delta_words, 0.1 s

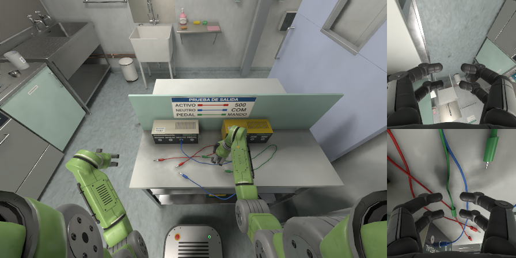R 130 774 396, -26 96 7, -26 0 -97, 29, tips 18 -23 131, 18 22 130, -18 22 131, -18 -22 131. L -429 649 321, -31 82 48, -95 -31 -8, 30, tips 19 23 131, 18 -23 131, -18 -23 131, -18 23 131. Base. Head 0 52. Camera 807, 0 79 61, 100 0 0

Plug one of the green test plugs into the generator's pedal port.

R left 4 up 30 tipnear 1 ccw 1 tipright 2 open 1t500499500i500501500m500501500r500499500 L right 0 close 1t500500500i500500500m500500499r500500499 B500500500
